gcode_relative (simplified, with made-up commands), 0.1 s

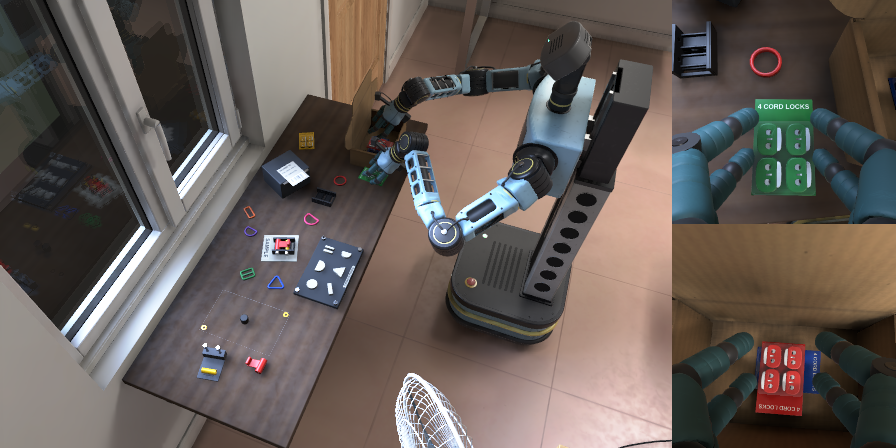R 590 -7 94, 55 5 -84, 9 -100 0, 45, tips 19 -30 131, 19 31 131, -19 32 131, -19 -31 131. L 539 179 79, 57 -6 -82, -10 -100 0, 38, tips 19 27 131, 19 -27 131, -19 -31 132, -19 31 132. Base. Camera 153 1381 1439, 24 -56 -79, -93 -37 -2

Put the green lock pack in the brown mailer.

T1 G91 G1 X-1.9 Y-14.7 Z19.6 A0.1 B0.0 C7.6 S36.6
T1 M100 (thumb) 0.0 -5.5 0.0
T1 M100 (index) 0.0 4.7 0.0
T1 M100 (middle) 0.0 5.7 0.0
T1 M100 (ring) 0.0 -5.7 0.0
T2 G91 G1 X5.7 Y-22.6 Z11.2 A-0.1 B0.0 C1.0 S38.1
T2 M100 (ring) 0.0 -1.0 -1.0
